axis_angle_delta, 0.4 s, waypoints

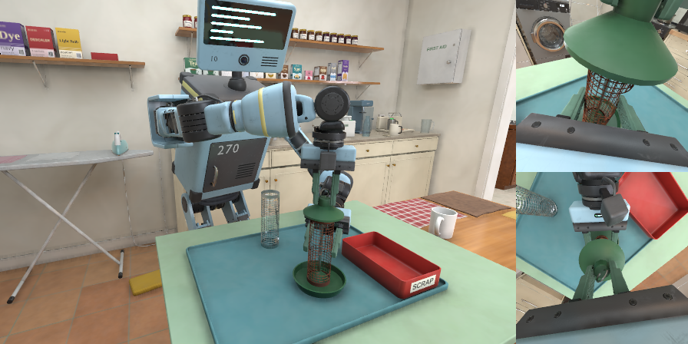R 635 -118 224, 0 -1 -100, 76 65 -1, 27. L 634 -120 100, 45 -79 -41, -87 -49 0, 55. Base. Camera 1006 -586 439, -77 58 -25, 60 80 0

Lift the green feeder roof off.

right position: 0.0 0.0 0.2; rotation: 0.01 0.01 1.00 53.1; gripper: 0.0
left position: 0.0 0.1 -0.4; rotation: 0.97 0.22 0.06 0.4; gripper: 4.5
base: 0.0 0.0 0.0
